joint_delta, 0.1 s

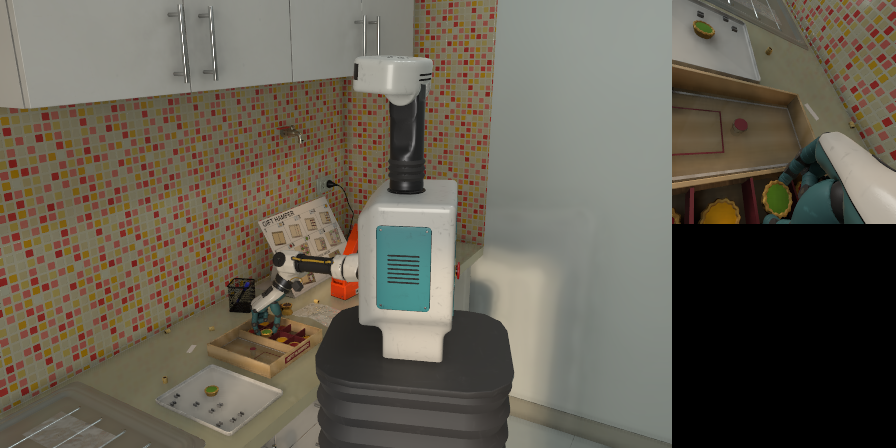R joints 14 43 66 70 -61 -53, 451 -504 36, 0 0 -100, 88 47 0, 19, tips 15 22 124, 15 69 126, 6 44 67, -10 41 60, -22 40 54. Torso joints 438. Base. Camera -94 1020 860, 20 -94 -29, -98 -20 -2

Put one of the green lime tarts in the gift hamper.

R500500500500500500485t500503500i500497500m500500501r500500501l501500501 B500500500
